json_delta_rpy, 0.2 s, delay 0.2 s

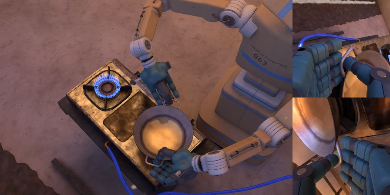R 499 -297 695, 15 68 -72, -52 -56 -64, 3, tips 0 -20 179, 43 9 182, 14 9 182, -14 9 182, -43 9 182. L 775 -141 693, 30 -69 -66, -39 -72 57, 2, tips 0 19 179, 43 -9 183, 14 -9 183, -14 -9 183, -43 -9 183. Camera 1132 78 1982, -39 -31 -87, -60 80 -1

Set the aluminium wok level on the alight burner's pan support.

{"right": {"position": {"x": 17.4, "y": -19.3, "z": -0.3}, "rotation": {"roll": -1.9, "pitch": -3.7, "yaw": 6.2}, "grip": 0.00}, "left": {"position": {"x": -18.1, "y": 18.5, "z": -0.2}, "rotation": {"roll": -1.1, "pitch": 4.7, "yaw": 6.1}, "grip": 0.00}}
